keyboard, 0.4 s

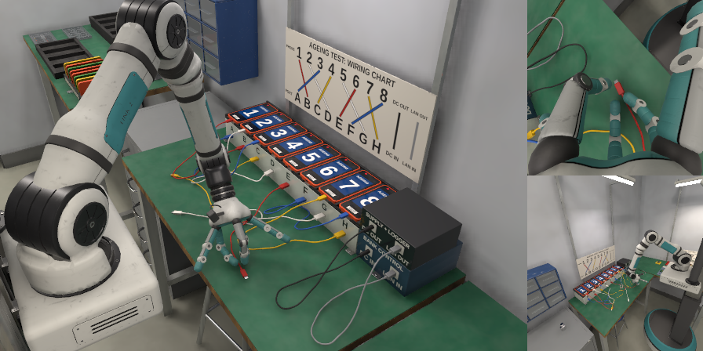R -62 820 840, 27 76 -59, -32 65 69, 28, tips 0 -22 146, 113 -37 129, 13 18 147, -13 18 146, -113 -36 129. Base. Camera 861, -1 57 82, 100 1 0

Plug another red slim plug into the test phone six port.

> a1 f14 s1 e1 x4 thumb 0 0 1 index 0 1 0 middle 0 1 1 ring 0 0 1
